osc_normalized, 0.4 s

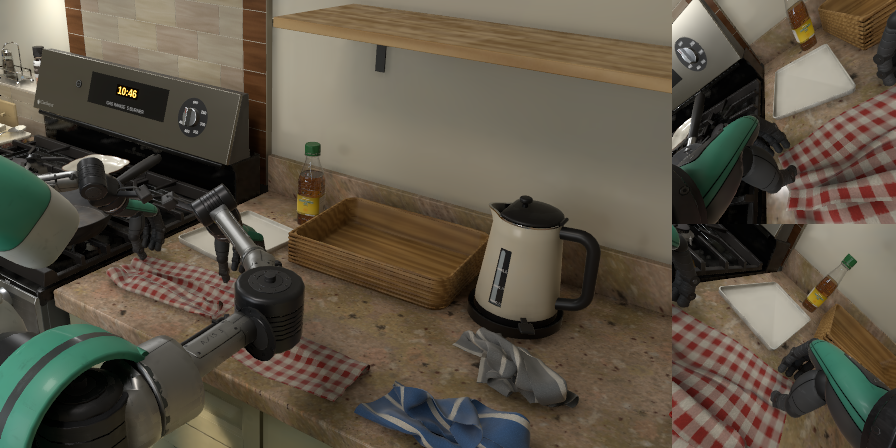R 645 80 949, 1 8 -100, 98 21 3, 30, tips 15 25 124, 21 69 125, 4 70 125, -13 71 121, -27 73 109. L 611 277 949, 4 -7 -100, -99 -17 -3, 28, tips 15 -27 124, 21 -69 125, 4 -70 125, -12 -70 122, -28 -72 110. Base. Camera -308 -752 1638, 77 48 -42, 54 -84 4

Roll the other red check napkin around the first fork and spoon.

[0.006, -0.002, -0.075, 0.000, 0.000, 0.000, 0.36, 0.000, 0.000, 0.000, 0.000, 0.000, 0.000, 0.000, 0.000, 0.000, 0.000, 0.000, 0.000, 0.000, 0.000, 0.000, 0.009, -0.001, -0.072, 0.020, 0.010, -0.001, 0.55, 0.000, 0.011, 0.006, 0.000, 0.009, 0.002, -0.006, -0.004, -0.001, 0.000, 0.005, 0.000, -0.001, 0.011, 0.000, 0.000, 0.000, 0.000]
